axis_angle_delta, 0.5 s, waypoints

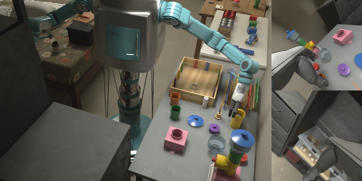R 360 -424 272, 0 0 -100, 100 0 0, 96, tips 15 -12 123, 21 106 124, 4 106 125. L 255 630 192, 0 -1 -100, -99 10 0, 78, tips 15 0 124, 21 -93 125, 4 -93 125. Base. Camera 1320 453 1112, -73 -23 -64, -31 95 2

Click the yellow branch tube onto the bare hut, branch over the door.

right position: 0.0 0.0 0.0; rotation: -0.92 0.40 -0.03 0.1
left position: -7.2 5.1 -5.8; rotation: 0.49 0.43 -0.76 0.9; gripper: 7.8; thumb: 0.0 0.0 0.0; index: 0.0 0.0 0.0; middle: 0.0 0.0 0.0
base: 0.0 0.0 0.0
